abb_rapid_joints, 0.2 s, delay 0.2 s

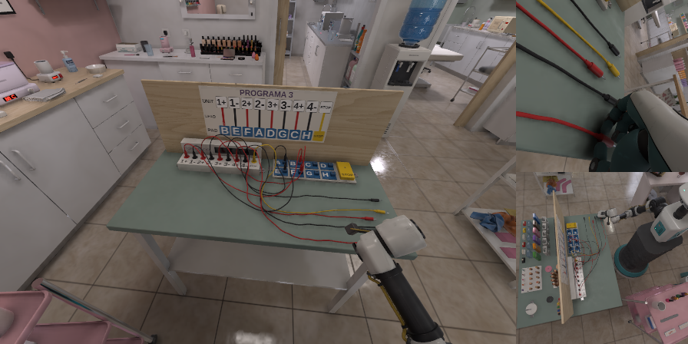R joints 2 33 119 -6 -94 32, 394 -453 -2, -19 -32 -93, 85 -52 1, 3, tips 17 33 106, 18 60 107, 6 43 74, -10 40 66, -21 39 60. Torso joints 244. Base. Head -6 35. Camera 140 -13 567, 74 -8 -67, -10 -99 1
MoveAbsJ [1.6,33.3,119.4,-5.7,-93.7,32.4], vmax, fine, tool0;
g_MoveTo 3.0;
Set_thumb [17.1,33.4,106.3];
Set_index [18.3,59.6,107.4];
Set_middle [6.5,43.2,74.0];
Set_ring [-10.0,40.1,66.5];
Set_little [-21.2,39.2,59.6];
Set_torso [244.0];
Set_base [0.0,0.0,0.0];
Set_head [-5.8,34.6];

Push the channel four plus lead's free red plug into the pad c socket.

MoveAbsJ [1.4,33.1,119.2,-5.7,-93.6,32.2], vmax, fine, tool0;
g_MoveTo 0.0;
Set_thumb [21.1,60.0,88.9];
Set_index [23.6,36.2,90.7];
Set_middle [6.5,43.2,71.0];
Set_ring [-10.0,40.1,63.5];
Set_little [-21.2,39.1,57.6];
Set_base [-0.1,0.0,0.0];
